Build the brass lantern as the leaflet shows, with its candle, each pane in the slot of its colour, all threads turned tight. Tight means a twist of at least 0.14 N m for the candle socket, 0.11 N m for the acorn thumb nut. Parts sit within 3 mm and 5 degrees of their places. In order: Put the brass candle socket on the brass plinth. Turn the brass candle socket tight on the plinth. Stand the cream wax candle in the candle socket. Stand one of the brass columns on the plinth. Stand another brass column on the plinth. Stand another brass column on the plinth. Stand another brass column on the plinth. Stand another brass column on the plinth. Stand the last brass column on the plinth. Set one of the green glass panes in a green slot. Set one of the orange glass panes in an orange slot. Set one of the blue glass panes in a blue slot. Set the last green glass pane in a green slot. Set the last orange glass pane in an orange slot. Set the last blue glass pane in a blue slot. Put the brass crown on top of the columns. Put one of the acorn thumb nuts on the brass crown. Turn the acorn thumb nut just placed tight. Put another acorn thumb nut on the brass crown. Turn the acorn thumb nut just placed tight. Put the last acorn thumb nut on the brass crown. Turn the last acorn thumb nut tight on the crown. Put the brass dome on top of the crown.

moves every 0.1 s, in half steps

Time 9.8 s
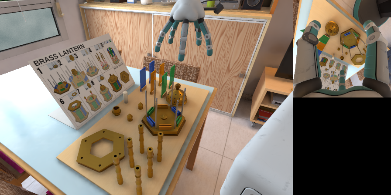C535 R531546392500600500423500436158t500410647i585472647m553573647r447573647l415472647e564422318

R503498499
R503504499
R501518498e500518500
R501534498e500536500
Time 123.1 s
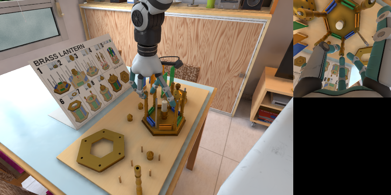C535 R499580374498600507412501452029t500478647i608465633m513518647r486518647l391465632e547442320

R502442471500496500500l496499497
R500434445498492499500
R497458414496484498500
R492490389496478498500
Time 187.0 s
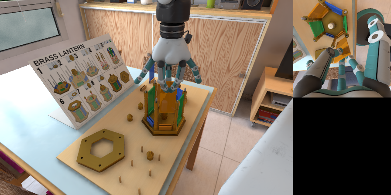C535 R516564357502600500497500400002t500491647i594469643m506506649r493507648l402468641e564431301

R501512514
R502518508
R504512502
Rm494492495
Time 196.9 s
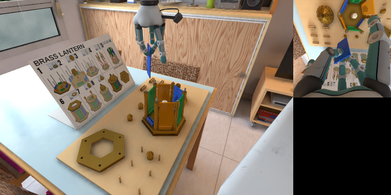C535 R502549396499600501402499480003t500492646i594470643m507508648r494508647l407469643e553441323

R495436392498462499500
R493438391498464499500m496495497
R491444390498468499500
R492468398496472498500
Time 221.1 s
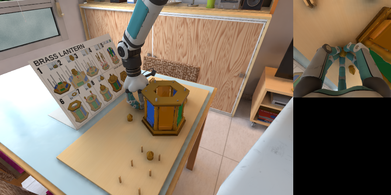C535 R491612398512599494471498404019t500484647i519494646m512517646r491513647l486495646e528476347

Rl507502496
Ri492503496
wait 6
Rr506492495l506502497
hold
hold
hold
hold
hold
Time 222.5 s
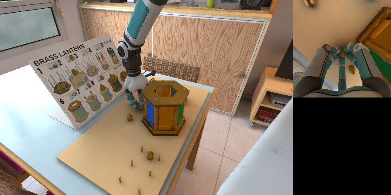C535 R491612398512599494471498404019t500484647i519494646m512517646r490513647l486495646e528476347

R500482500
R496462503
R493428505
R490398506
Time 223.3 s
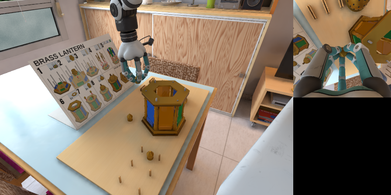C535 R490576398513599495479498402018t500484647i519494646m512516646r490513646l486496647e535459337

R574426465500468500500
R589454458500470500500i489504494l508503495
R573484467498480499500
R542504482498490499500
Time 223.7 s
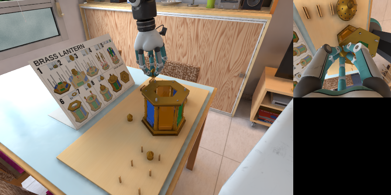C535 R506568391513599498497498400018t500484647i519494646m512516646r491513646l486496646e546446327

R517508493498496499500
hold
hold
hold
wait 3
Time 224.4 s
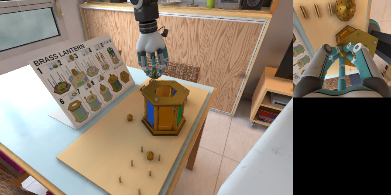C535 R507569391514599497498497400018t500484647i519494646m512516646r491513646l486496646e547445327

R502500501
R502504501498500499500
R502508501
R503510499
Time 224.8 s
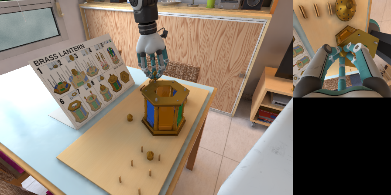C535 R507570391514599496498497400018t500484647i519494646m512516646r491513646l486496646e546446328

R503510499
R503510499
hold
hold
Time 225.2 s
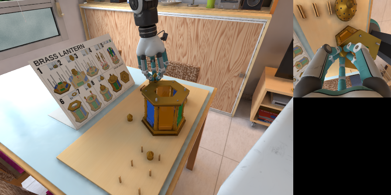C535 R507573391514599496498496400018t500484647i519494646m512516646r491513646l486496646e545447329

R503498499
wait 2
R503502499t500512493i488505493m492489492r510487490l509502495
R503504499t500509495i490504495m493491494r508489493l507502496
Rt500503499i497501499m498497499r503496498l502501499
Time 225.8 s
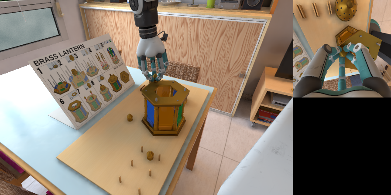C535 R507573391514599496498497400018t500485646i519494646m511516646r490513646l486495646e545447329

R503500499t500499500i501500500m500500501r500501500l499500500
Rm501500500
Rt500499500i501500500m501500500r500501500l499500500
Rt500499500i501500500m501501500r500501500
Rt500497500i503499500m502502500r499502500l497499500
Rt500493500i505498500m503505500r496505500l493498500
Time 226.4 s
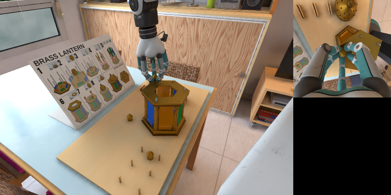C535 R507574391514599496498497400023t500482647i521494647m513518647r489515647l484495647e545447330

Rm503503500
Ri502499500m501502500r498503500
Rt500499500m500499500l498499500
Ri498500500m499498500
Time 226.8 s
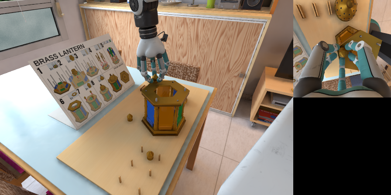C535 R507574391514599496498497400033t500476647i525492646m515521647r486519647l478493647e545447330

R503498499500498500500i498501500
R504498497500486504500
R506496497500472512500
R508496498501466514500
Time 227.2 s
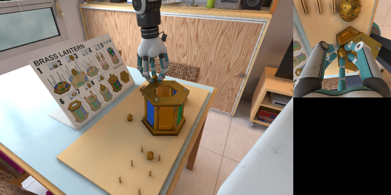C535 R507573391510600498512497401032t500476647i523493646m515520647r486519647l477493647e546446328

R507498499500466513500t500503500i499500500m498498500r501498500l501501500
R504498500500466513500t500506500i495501500m496495500r503496500l505502500
R503498499502468513500t500506500r503496500
R504498497502480508500t500506500i495501500m496495500r503495500l505501500
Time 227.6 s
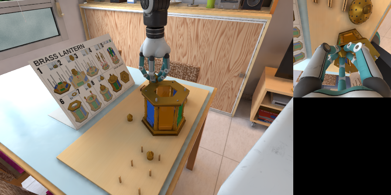C535 R507574390501600500535500406022t500481647i519494647m511516647r488516647l481494647e550444327

Rt500506500i495502500m496495500r503495500l505501500
Rt500501499i495502500m499499499r502497500l505501500
Rt500503498i499501499m498497498r502498498l502501499
R503500499500508500500t500508496i493502496m494492495r506493495l507502496
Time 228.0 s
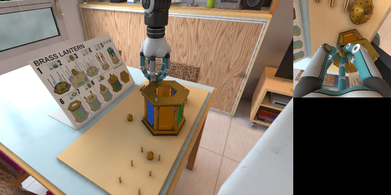C535 R507573390500600500536500407020t500482647i517494647m511515648r489515647l483495647e550443327

R503500499500544500500t500512494i488504492m491487492r509488492l512504492
R503500499500584500500t500513493i485505491m489484490r510485490l516505491
R503498499500604500500m489485490
R503498499500606500500
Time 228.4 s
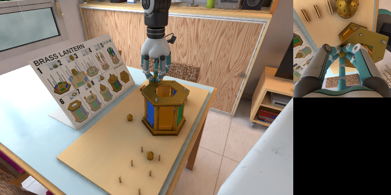C535 R507574390500600500476500403018t500484647i516494646m510514647r490514647l484495646e550444327

R503498499502606501500
R503498499502608501500
R501498498500608500500
R501498498500606500500
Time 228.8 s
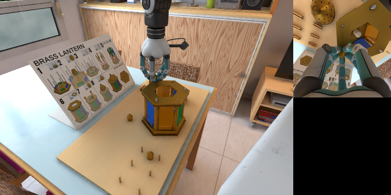C535 R508574390500600500419500441017t500484647i516494646m510514647r490514647l484495647e550444327

R503498499500606500500
R503498499499608502500
R500498500499608502500
R500498500500608500500
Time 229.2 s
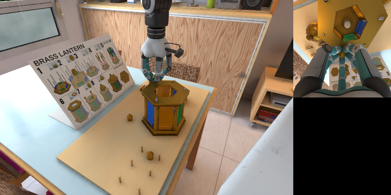C535 R508574390500600500403500526017t500483647i516494646m510514647r490514647l484495647e550444327

R500498500500606500500
R502498501500606500500
R502498501500608500500
R502498501500608500500
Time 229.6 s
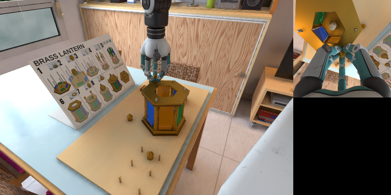C535 R508574390500600500451500587017t500483647i516494646m510514647r490514647l484495647e550444327

R502498501502606501500
R502498501502606501500
R500498500500608500500
R502498501500608500500
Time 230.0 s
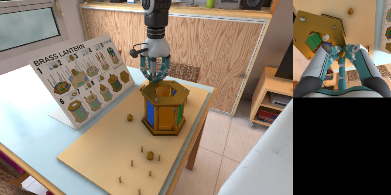C535 R507574390500600500528500596017t500483647i516494646m510514647r490514647l484495647e550444327

R502498501500608500500
R503498499502606501500
R503498499502606501500
R502498501500608500500
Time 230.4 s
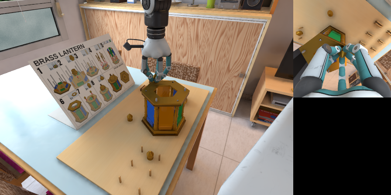C535 R507574390500600500583500556017t500483647i516494646m510514647r490514647l484495647e550444327

R502498501500608500500t500511495i488505494m490488493r508488493l513504493
R503498499502606501500t500504498i495502497m496495497r503495497l506502497
R503498499502606501500t500499500i500499500m501500500r501500500l501500500
R503500499500608500500i501500500r500500499l499500500
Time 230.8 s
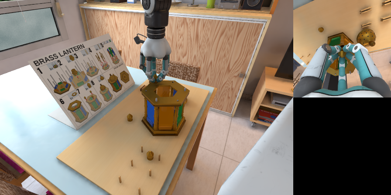C535 R507574390500600500595500470020t500482647i517494647m511515648r489515647l483495647e550444327

R502500501500608500500i501500500m500500499r500500499
R502500501500552500500t500499499m500501499r499500499l499500499
R503498499500466500500t500498499i502499499m501502499r499501499l498499499
R503498499500410500500t500494500i505498500m503505500r497504500l495498500
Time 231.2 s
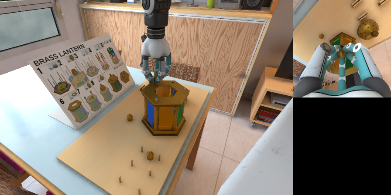C535 R507574391500600500591500458024t500480647i518493646m512516647r488516646l481494646e550444327

R503498499500394500500t500496500i504499500m503504500r497504500l496498500
R501498498500392500500m502502500r498502500l498499500
R501498498500394500500
R503498499500394500500r501500500
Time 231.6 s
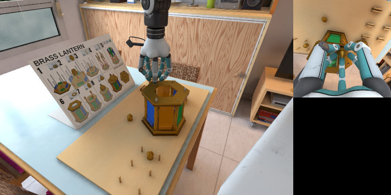C535 R507574390500600500593500536031t500477647i522493646m514519647r486519646l478493647e550444327

R503498499500392500500m499500500
R503498499500392500500
R503500499500394500500
R503500499498394499500
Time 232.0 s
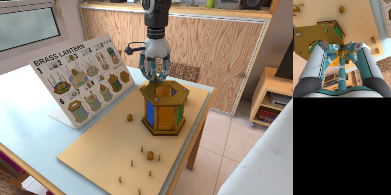C535 R507574390500600501540499592030t500477647i522493646m513519647r487519646l478493647e550444327

R503498499498392499500
R503498499500392500500
R503498499499394502500
R503498499500394500500
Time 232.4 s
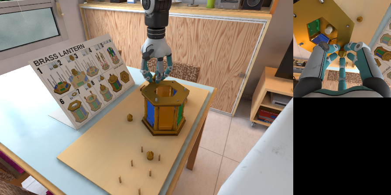C535 R508574390500600500462500593030t500477647i522493646m513519647r487519646l478493647e550444327

R502498501500394500500
R501498498500392500500
R501498498500392500500
R503498499500394500500
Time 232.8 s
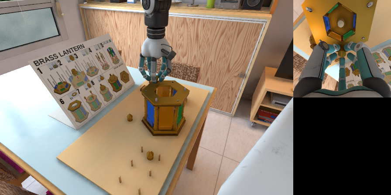C535 R507574390500600500407500538030t500477647i522493646m513519647r487519646l478493647e550444327

R503498499500394500500
R503500499500392500500
R503498499500392500500
R502498501500394500500
